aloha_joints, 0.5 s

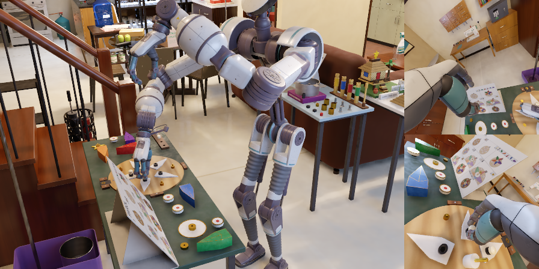R joints 56 52 -66 106 48 -49 21, 642 -166 852, -1 1 -100, 83 56 0, 11, tips 21 44 153, 30 75 154, 6 75 155. L joints 100 26 -58 103 58 -108 62, 694 6 1371, -1 0 -100, -100 0 1, 50, tips 22 -23 153, 30 -93 155, 6 -93 154. Torso joints 547. Camera 1436 1262 1819, -56 -70 -43, -77 64 -3
[1.746, 0.446, -1.011, 1.794, 1.011, -1.881, 1.086, 0.42, 0.022, -0.023, 0.153, 0.030, -0.093, 0.155, 0.006, -0.093, 0.154, 0.974, 0.902, -1.156, 1.855, 0.840, -0.852, 0.369, 0.09, 0.021, 0.044, 0.153, 0.030, 0.075, 0.154, 0.006, 0.075, 0.155, 0.547]

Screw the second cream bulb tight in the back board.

[1.743, 0.447, -1.013, 1.793, 1.010, -1.879, 1.085, 0.43, 0.022, -0.022, 0.154, 0.030, -0.094, 0.155, 0.006, -0.093, 0.155, 0.817, 0.710, -0.999, 1.926, 0.269, -1.462, 1.288, 0.00, 0.022, 0.053, 0.150, 0.030, 0.070, 0.152, 0.006, 0.072, 0.153, 0.547]
